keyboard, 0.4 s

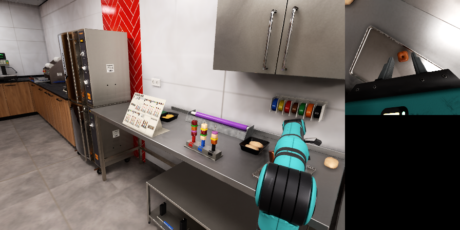R 655 540 832, 34 94 -4, -12 0 -99, 46. Base. Camera 602, 0 31 95, 100 -1 0

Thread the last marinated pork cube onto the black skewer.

> f29 w1
